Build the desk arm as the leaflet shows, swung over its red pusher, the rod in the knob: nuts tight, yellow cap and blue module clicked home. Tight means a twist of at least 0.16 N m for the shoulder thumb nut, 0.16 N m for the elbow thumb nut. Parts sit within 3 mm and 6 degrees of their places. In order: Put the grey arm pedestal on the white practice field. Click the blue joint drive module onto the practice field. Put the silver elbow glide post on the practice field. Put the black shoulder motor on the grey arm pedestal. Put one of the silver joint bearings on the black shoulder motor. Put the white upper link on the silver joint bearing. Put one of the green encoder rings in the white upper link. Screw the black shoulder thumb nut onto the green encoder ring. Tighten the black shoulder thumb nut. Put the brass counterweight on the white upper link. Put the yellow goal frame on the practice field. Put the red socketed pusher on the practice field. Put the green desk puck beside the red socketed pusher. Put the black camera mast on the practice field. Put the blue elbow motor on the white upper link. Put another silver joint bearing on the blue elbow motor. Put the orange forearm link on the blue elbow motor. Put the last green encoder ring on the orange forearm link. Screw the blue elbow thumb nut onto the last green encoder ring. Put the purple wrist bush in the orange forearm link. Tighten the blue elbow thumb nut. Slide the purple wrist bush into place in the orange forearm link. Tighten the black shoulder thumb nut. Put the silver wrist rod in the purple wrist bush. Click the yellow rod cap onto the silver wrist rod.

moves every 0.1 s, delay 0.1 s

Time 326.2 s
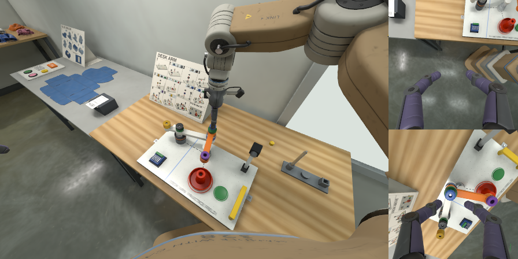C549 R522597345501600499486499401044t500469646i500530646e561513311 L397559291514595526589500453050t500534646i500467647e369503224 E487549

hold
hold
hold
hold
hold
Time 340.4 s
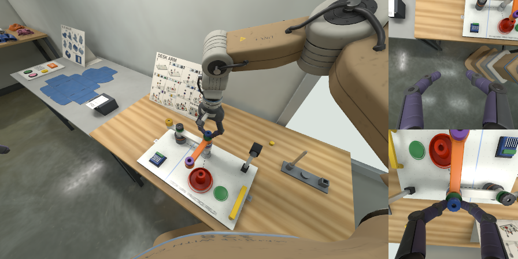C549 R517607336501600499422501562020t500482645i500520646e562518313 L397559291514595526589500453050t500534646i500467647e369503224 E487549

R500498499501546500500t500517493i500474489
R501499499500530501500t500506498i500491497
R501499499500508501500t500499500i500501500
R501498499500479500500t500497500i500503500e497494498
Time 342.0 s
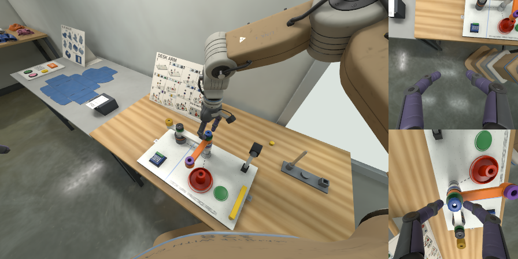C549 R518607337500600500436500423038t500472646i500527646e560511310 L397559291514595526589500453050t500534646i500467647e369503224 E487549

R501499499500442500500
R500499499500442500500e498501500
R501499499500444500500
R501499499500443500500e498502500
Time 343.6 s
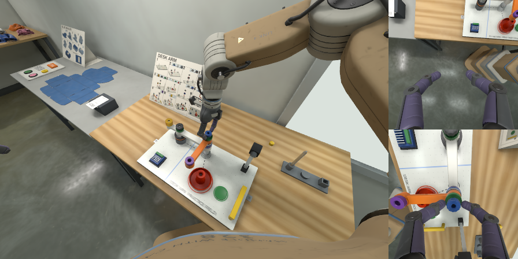C549 R517607336500600499561500579029t500477646i500523646e558510309 L397559291514595526589500453050t500534646i500467647e369503224 E487549

Rt500504500i500496500
Rt500503499i500495499
Rt500512495i500481493
Rt500520491i500470486
Rt500523489i500466482
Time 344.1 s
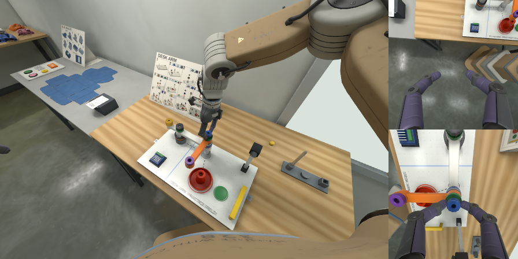C549 R517607336500600500560500580023t500481646i500520646e559510309 L397559291514595526589500453050t500534646i500467647e369503224 E487549

Rt500523489i500466483
hold
hold
R501499499500522500500
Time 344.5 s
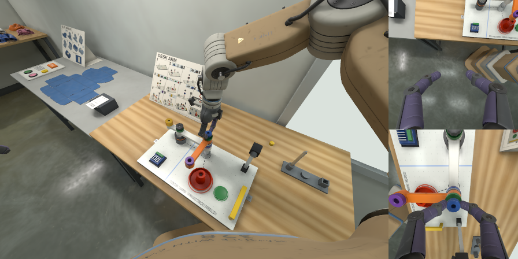C549 R517608336500600500560500580021t500482645i500519646e559510309 L397559291514595526589500453050t500534646i500467647e369503224 E487549

R501499500500545500500
R502499500500556501500
R502499499501556500500
R502499499500557500500
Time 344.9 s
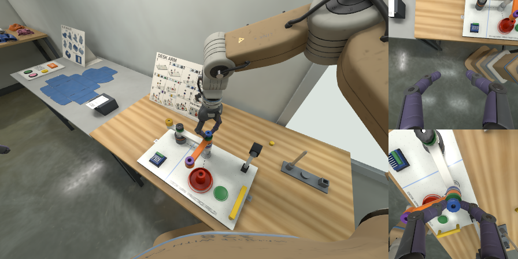C549 R517608337500600499591501540020t500482645i500519646e560513311 L397559291514595527589500453050t500534646i500467647e369503224 E487549

R501499499500558500500
R501499499500557500500
R502499499500556500500e500508502
R502499499500557500500
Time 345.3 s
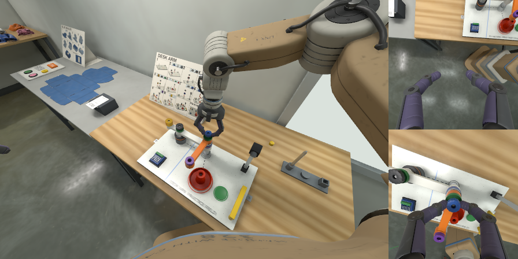C549 R517608337500600500592500460020t500482645i500519646e562518313 L397559291514595526589500453050t500534646i500467647e369503224 E487549

R502499499500557500500e498501500
R502499499500557500500e497498499
R502499499500558500500e497498499
R501499499500558500500e498501500
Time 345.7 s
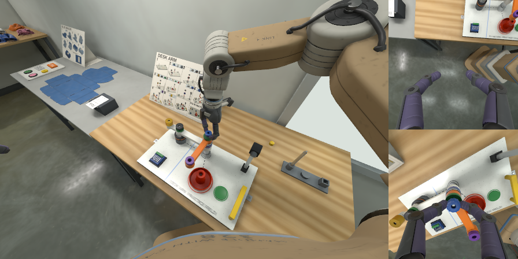C549 R517608337500600500533500406020t500482645i500519646e563519313 L397559291514595527589500453050t500534646i500467647e369503224 E487549

R501499499500556500500e497501500
R501499499500557500500e497501500
R501499499500557500500e497502500
R501499499500557500500e497501500
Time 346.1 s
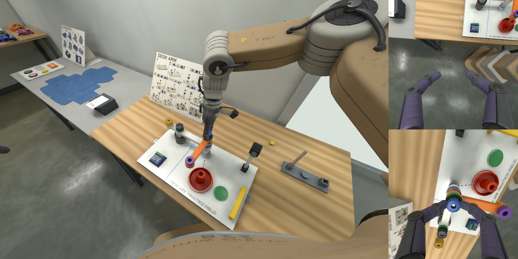C549 R517608337500600500453500412020t500482645i500519646e562519313 L397559292514595526589500453050t500534646i500467647e369503224 E487549

R501499499500557500500e497501500
R501499499500556500500e498501500
R501499499500556500500e497499499
R501499499500556500500
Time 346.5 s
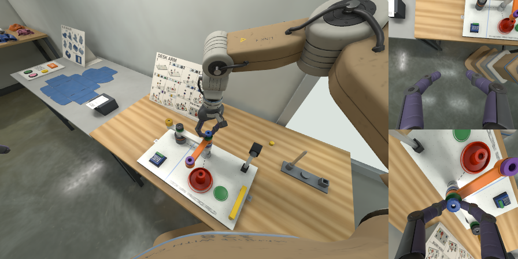C549 R517608337500600500403500475020t500482645i500519646e562519313 L397559292514595526589500453050t500534646i500467647e369503224 E487549

R501499499500557500500e498501500
R501499499500557500500
R501499499500556500500e497498499
R501499499500556500500
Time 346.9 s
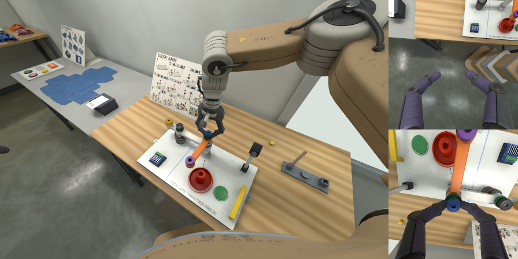C549 R517608336501600500416501554020t500482645i500519646e562519313 L397559292514595527589500453050t500534646i500467647e369503224 E487549

R501499499500554500500t500518493i500474489
R501499499500534500500t500506498i500491497
R502499499500510500500t500499500i500501500
R502499499500480500500t500497500i500503500
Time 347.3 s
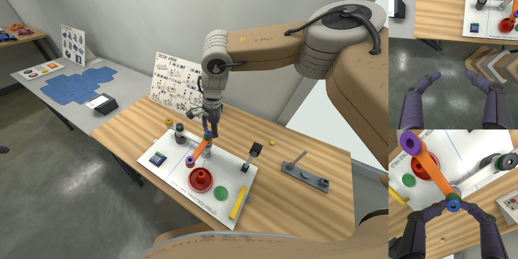C549 R517608337500600499470501595021t500481645i500519646e562521313 L397559291514595526589500453050t500534646i500467647e369503224 E487549

R502499498500457500500t500495500i500505500e496490497
R502499498500445500500t500494500i500506500
R502498499500443500500t500494500
R502499499500443501500t500497501
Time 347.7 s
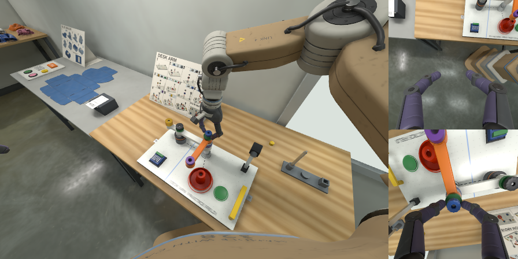C549 R517608336501600500428501569031t500476645i500524646e562518312 L397559291514595526589500453050t500534646i500467647e369503224 E487549

R502499499500443501500i500501501e496489496
R502499499500443500500
R502498499500444500500
R501498499500444500500
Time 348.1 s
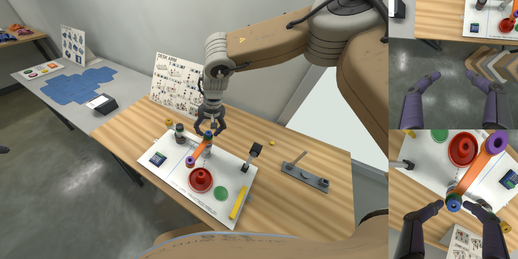C549 R518608336501600500400501493038t500473646i500527647e560513311 L397559291514595526589500453050t500534646i500467647e369503224 E487549

R501498499500444500500e498501500
R501498500500444500500
R502499500500443501500e500502501
R502499499500443501500
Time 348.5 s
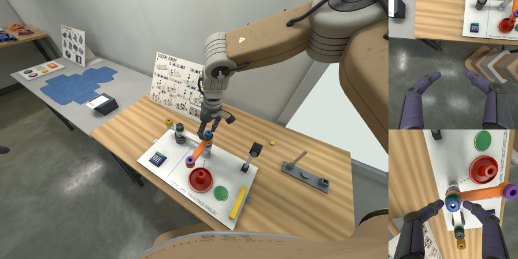C549 R518608337501600500436500423037t500473646i500527647e560512310 L397559291514595526589500453050t500534646i500467647e369503224 E487549

R502499499500442500500e499501500
R501499499501444500500e499504501
R501499499500443500500
R501498499500443500500e497501500
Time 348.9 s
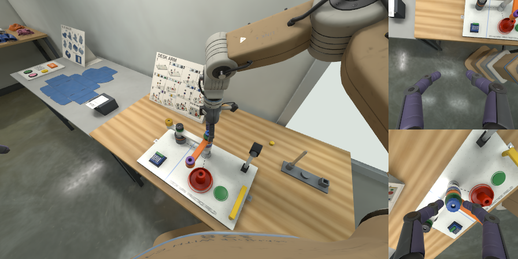C549 R518608337500600500524500403037t500473646i500527647e560511310 L397559291514595526589500454050t500534646i500467647e369503224 E487549

R501498499500443500500e498503501
R501499499500443500500e499503501
R501499499500444500500e498501500
R501499499500443501500e498501500
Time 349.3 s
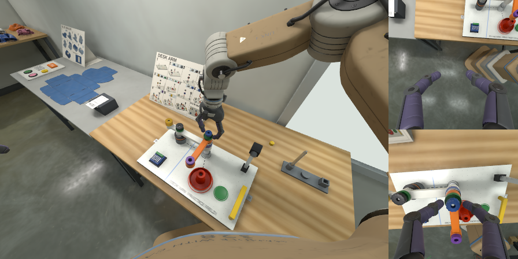C549 R518607337500600500582500443037t500473646i500527647e560511310 L397559291514595526589500453050t500534646i500467647e369503224 E487549

R501499499500443501500e498500500
R501498499500443500500e498501500
R501498498500444500500t500506500i500494500
R501499498500444500500e498502500
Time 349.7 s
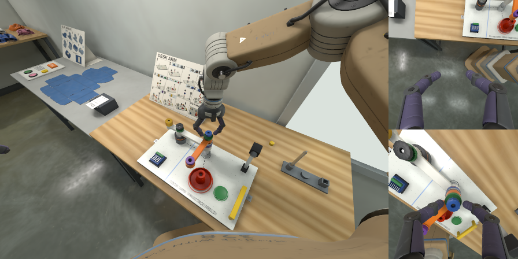C549 R517607337500600499595500531037t500473646i500527647e559511310 L397559291514595527589500453050t500534646i500467647e369503224 E487549

R501499499500447500500t500506500i500494500
R502499499500466500500t500506500i500494500
R502498499500487501500t500505500i500494500
Rt500505498i500493497
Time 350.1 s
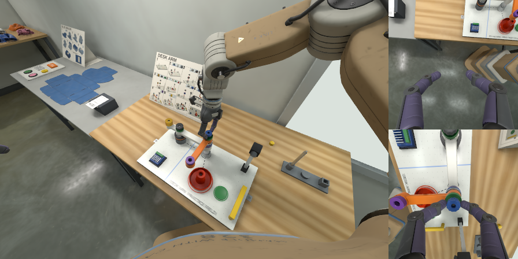C549 R517607337500600499562500579025t500479646i500521647e559510309 L397559291514595526589500453050t500534646i500467647e369503224 E487549

Rt500513494i500479491
Rt500522489i500467483
R501499499t500525488i500465481
R501499499500503500500
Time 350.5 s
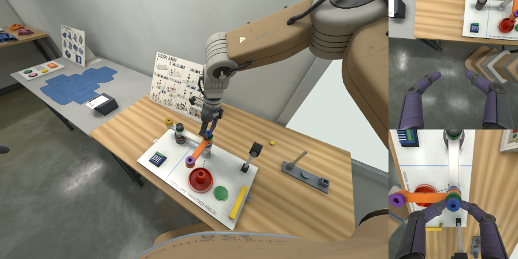C549 R517607337500600499560501580021t500481646i500519646e559510309 L397559291514595526589500453050t500534646i500467647e369503224 E487549

R501498499500517500500i500465482
R501498499500532500500
R501498499500540500500
R501498499500541500500
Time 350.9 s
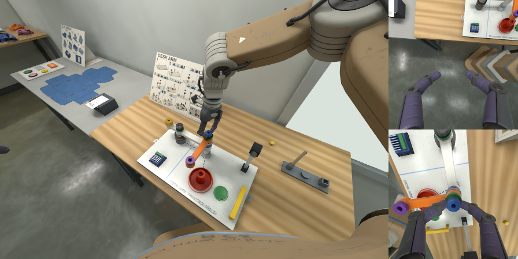C549 R517608337500600499577501564020t500482645i500519646e560512310 L397559291514595527589500453050t500534646i500467647e369503224 E487549

R501499499500541500500
R501498499500538500500
R501498499501525500500
hold
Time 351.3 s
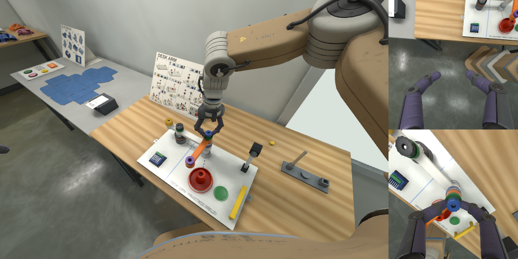C549 R517608337499600499599501511020t500482645i500519646e561515312 L397559291514595526589500453050t500534646i500467647e369503224 E487549

R501498499500501500500
hold
R501498499500500500500
R501498499500502500500
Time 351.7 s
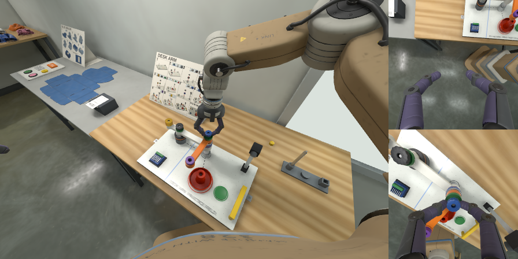C549 R517608337500600500600500503020t500482645i500519646e561516312 L397559291514595526589500453050t500534646i500467647e369503224 E487549

R501498499500509500500
R502499500500517500500
R502499500500522500500
R501498499500521500500
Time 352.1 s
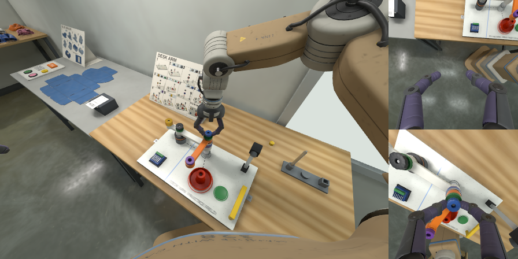C549 R517608337500600500600500490020t500482645i500519646e562516312 L397559291514595527589500453050t500534646i500467647e369503224 E487549

R501498499500513500500
R501498499500505500500
hold
hold
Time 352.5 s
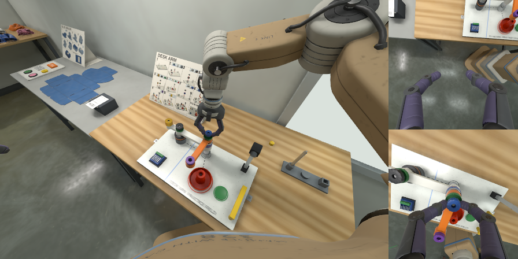C549 R517608337500600499595500470020t500482645i500519646e562517312 L397559291514595526589500453050t500534646i500467647e369503224 E487549

hold
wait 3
R501498499501509500500
R501498499501519500500
R501498499500522501500
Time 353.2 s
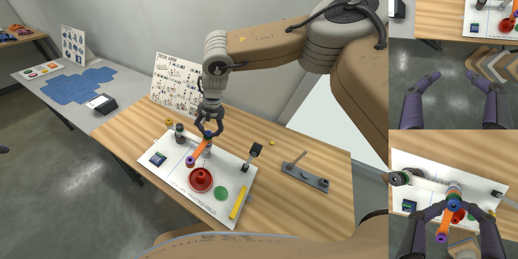C549 R517607337500600500593500463020t500482645i500519646e562518312 L397559291514595526589500453050t500534646i500467647e369503224 E487549

R501498500500521501500
R501498500500513500500
R501498499500506500500
hold
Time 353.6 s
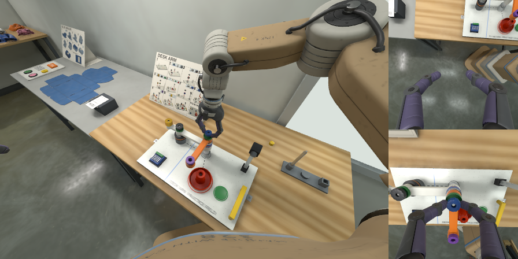C549 R517607337500600500581500441020t500482645i500519646e562519313 L397559291514595526589500453050t500534646i500467647e369503224 E487549

hold
R502498499500509500500
R502498499500518500500e498500500
R501498499500522500500e497497499
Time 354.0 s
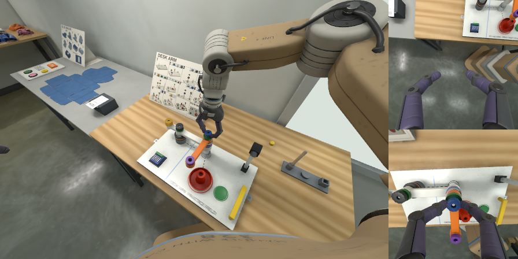C549 R517607337500600500575500434020t500482645i500519646e563520313 L397559291514595526589500453050t500534646i500467647e369503224 E487549

R501498499500521500500
R502498499501513500500
R502498499500505500500
R501498499500501500500
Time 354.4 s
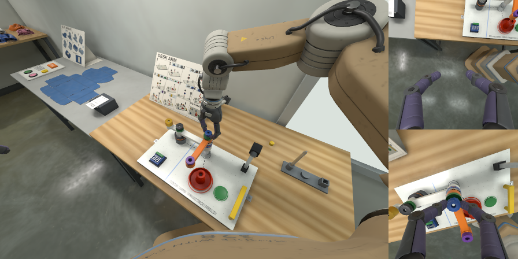C549 R517608337500600500558500418020t500482645i500519646e563519313 L397559291514595526589500453050t500534646i500467647e369503224 E487549

hold
R501498499500501500500
R502498499500509500500e498498499
R502498499500518500500
R502498499500522500500e498498499
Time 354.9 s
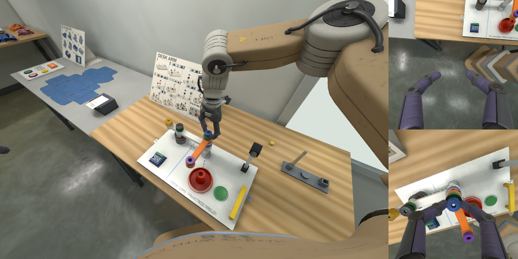C549 R517608337500600500553500415020t500482645i500519646e562519313 L397559291514595526589500453050t500534646i500467647e369503224 E487549

R502498499500521500500
R501498499501513500500
hold
hold
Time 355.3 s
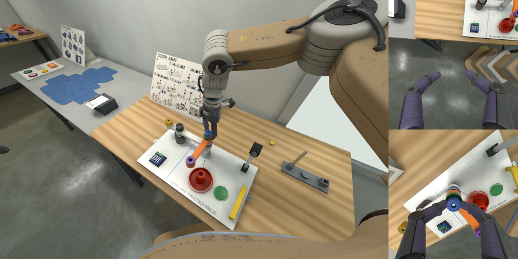C549 R517607337500600500528500404020t500482645i500519646e562519313 L397559291514595526589500453050t500534646i500467647e369503224 E487549

hold
R502498499500509501500
R502498499500519501500
R502498499500522500500e497501500
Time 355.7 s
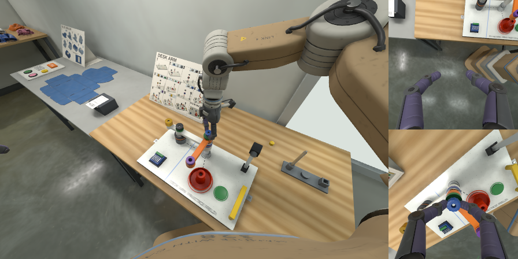C549 R517607337500600501523501403020t500482645i500519646e563519313 L397559291514595527589500453050t500534646i500467647e369503224 E487549

R501498499500521500500e495495498
R501498499500514500500
hold
hold
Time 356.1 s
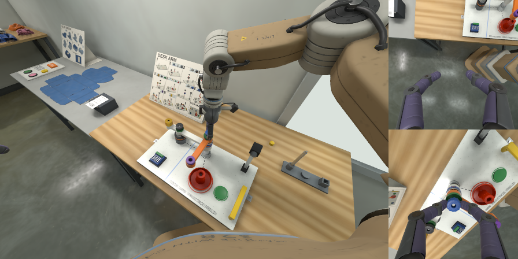C549 R517607337500600501495501400020t500482645i500519646e562518313 L397559291514595526589500453050t500534646i500467647e369503224 E487549

R502498499500509500500
R502498498500518500500
R501498498500522500500e498501500
R501498499500521500500e497497499
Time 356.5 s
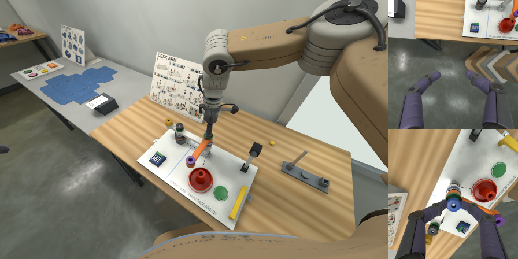C549 R517607337500600500482500402020t500482645i500519646e563519313 L397559291514595526589500453050t500534646i500467647e369503224 E487549

R502498499500513500500
hold
hold
hold
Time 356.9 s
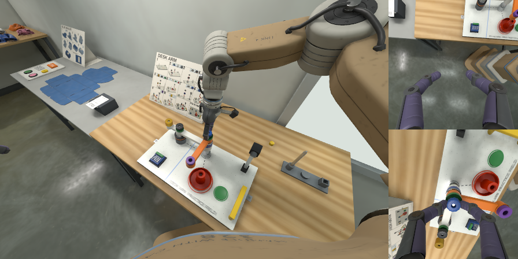C549 R518608337500600500463500407020t500482645i500519646e562518313 L397559291514595527589500453050t500534646i500467647e369503224 E487549

R501497499500509500500
R501497499500518500500
R502498498500523500500
R502498498501521500500e499498499
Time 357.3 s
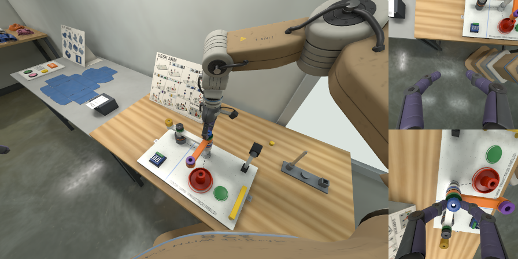C549 R517608337500600500448500414020t500482645i500519646e563520313 L397559291514595526589500453050t500534646i500467647e369503224 E487549

R502498499501513500500
R501498499500505500500
hold
hold
